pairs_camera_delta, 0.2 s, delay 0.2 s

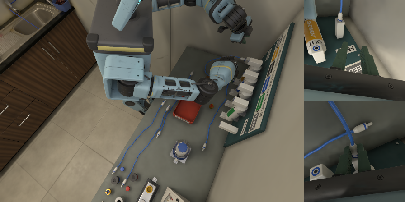R 542 -145 976, 55 35 76, 45 -89 8, 13. L 499 -335 771, 69 12 71, 37 -91 -21, 26. Base. Camera 935, -12 -43 -89

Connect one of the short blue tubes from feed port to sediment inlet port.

R: position x=+12 y=+11 z=-7 rotation rx=-1.1 ry=+2.1 rz=+0.7 grip=-13 | L: position x=+3 y=+2 z=+1 rotation rx=+0.1 ry=-0.1 rz=+0.1
